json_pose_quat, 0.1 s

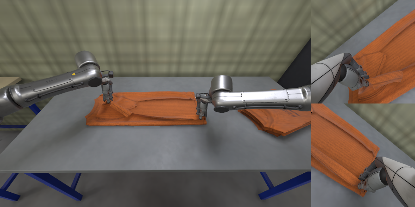R 606 -245 847, -27 0 -96, 96 0 -27, 0, tips 17 42 136, 26 56 136, 7 58 136, -11 46 129. L 658 250 920, -28 0 -96, -96 0 28, 0, tips 17 -39 136, 26 -53 135, 6 -53 136, -11 -51 132. Base. Head 0 42. Camera 140 0 1364, 74 0 -67, 0 -100 0
{"right": {"position": [0.606, -0.245, 0.847], "rotation": [0.098, -0.699, -0.701, 0.096], "gripper": 0.000, "thumb": [0.017, 0.042, 0.136], "index": [0.026, 0.056, 0.136], "middle": [0.007, 0.058, 0.136], "ring": [-0.011, 0.046, 0.129]}, "left": {"position": [0.658, 0.250, 0.920], "rotation": [0.101, 0.699, -0.701, -0.097], "gripper": 0.000, "thumb": [0.017, -0.039, 0.136], "index": [0.026, -0.053, 0.135], "middle": [0.006, -0.053, 0.136], "ring": [-0.011, -0.051, 0.132]}, "base": [0.000, 0.000, 0.000], "head": [0.000, 0.735]}

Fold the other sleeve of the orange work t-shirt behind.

{"right": {"position": [0.609, -0.245, 0.844], "rotation": [0.111, -0.698, -0.699, 0.109], "thumb": [0.022, 0.082, 0.116], "index": [0.020, 0.035, 0.126], "middle": [0.006, 0.045, 0.130]}, "left": {"position": [0.676, 0.251, 0.901], "rotation": [0.110, 0.698, -0.699, -0.109], "thumb": [0.023, -0.081, 0.116], "index": [0.019, -0.032, 0.125], "middle": [0.006, -0.043, 0.130]}}
